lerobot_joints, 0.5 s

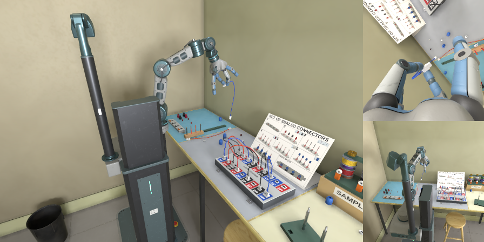R joints 93 21 3 71 -25 78 -92, -66 -576 441, -10 -44 -89, 99 5 -13, 7, tips 0 -13 157, 97 0 156, 0 13 156, -98 0 156. Torso joints 593. Base. Camera -1062 148 731, 84 -35 -40, -41 -91 -5
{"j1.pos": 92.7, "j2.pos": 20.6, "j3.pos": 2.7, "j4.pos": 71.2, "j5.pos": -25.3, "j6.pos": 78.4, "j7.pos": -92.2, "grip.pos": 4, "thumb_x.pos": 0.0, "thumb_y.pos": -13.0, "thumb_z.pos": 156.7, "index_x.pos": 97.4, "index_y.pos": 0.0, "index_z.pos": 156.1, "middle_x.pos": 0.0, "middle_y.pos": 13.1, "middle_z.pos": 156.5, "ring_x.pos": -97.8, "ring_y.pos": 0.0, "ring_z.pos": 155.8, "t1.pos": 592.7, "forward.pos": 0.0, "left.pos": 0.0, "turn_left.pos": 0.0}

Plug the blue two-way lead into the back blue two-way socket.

{"j1.pos": 79.8, "j2.pos": 47.8, "j3.pos": 7.5, "j4.pos": 75.4, "j5.pos": -31.0, "j6.pos": 78.7, "j7.pos": -96.8, "grip.pos": 0, "thumb_x.pos": 0.0, "thumb_y.pos": -2.7, "thumb_z.pos": 151.4, "index_x.pos": 97.1, "index_y.pos": 0.0, "index_z.pos": 156.2, "middle_x.pos": 0.0, "middle_y.pos": -4.6, "middle_z.pos": 146.5, "ring_x.pos": -98.2, "ring_y.pos": 0.0, "ring_z.pos": 155.8, "t1.pos": 592.4, "forward.pos": -0.1, "left.pos": 0.0, "turn_left.pos": 0.0}
